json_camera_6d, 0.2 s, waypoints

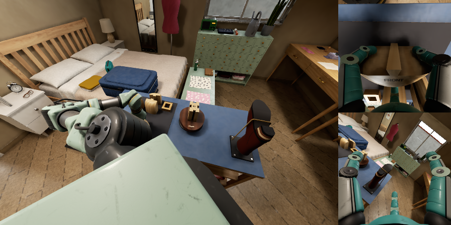R 462 121 158, -11 -70 70, 99 -13 3, 142, tips 0 -82 147, 71 41 147, -71 41 147. L -186 85 759, 0 66 75, -97 19 -17, 83, tips 0 52 146, 45 -26 147, -39 -22 148. Base. Head 58 49. Camera 688, 0 -66 -75
{"right": {"position": [0.462, 0.121, 0.158], "rotation": [-0.072, -0.701, -0.710, 0.991, -0.131, 0.029], "gripper": 0.142, "thumb": [0.000, -0.082, 0.147], "index": [0.071, 0.041, 0.147], "middle": [-0.071, 0.041, 0.147]}, "left": {"position": [-0.186, 0.085, 0.759], "rotation": [0.250, 0.729, -0.637, -0.968, 0.188, -0.166], "gripper": 0.083, "thumb": [0.000, 0.052, 0.146], "index": [0.045, -0.026, 0.147], "middle": [-0.039, -0.022, 0.148]}, "base": [0.000, 0.000, 0.000], "head": [1.008, 0.854]}

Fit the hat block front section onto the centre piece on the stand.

{"right": {"position": [0.462, 0.120, 0.158], "rotation": [-0.071, -0.701, -0.710, 0.991, -0.131, 0.030], "gripper": 0.142, "thumb": [0.000, -0.082, 0.147], "index": [0.071, 0.041, 0.147], "middle": [-0.071, 0.041, 0.147]}, "left": {"position": [-0.186, 0.085, 0.759], "rotation": [0.250, 0.729, -0.637, -0.968, 0.188, -0.166], "gripper": 0.067, "thumb": [0.000, 0.049, 0.147], "index": [0.043, -0.025, 0.147], "middle": [-0.021, -0.013, 0.143]}, "base": [0.000, 0.000, 0.000], "head": [1.008, 0.854]}
